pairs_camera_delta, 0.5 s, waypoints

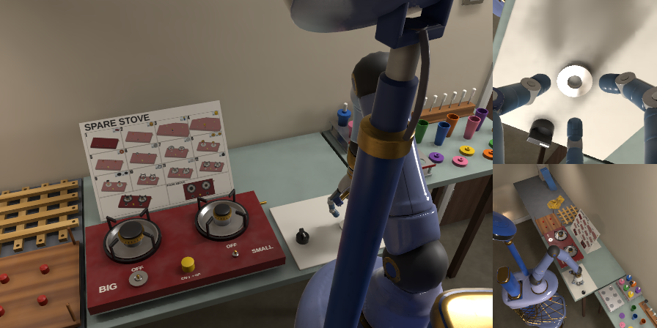R 297 146 1231, 0 78 62, -31 -59 74, 56, tips 0 -36 146, 31 18 146, -32 18 146. Base. Camera 948, -1 -78 -63

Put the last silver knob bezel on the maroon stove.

position x=+0 y=+21 z=+17 rotation rx=+0.3 ry=-0.2 rz=-0.8 grip=-3 thumb thumb_x=+0 thumb_y=+2 thumb_z=+0 index index_x=-2 index_y=-1 index_z=+0 middle middle_x=+2 middle_y=-1 middle_z=+0 | base forward=+0 left=+0 turn_left=+0.0
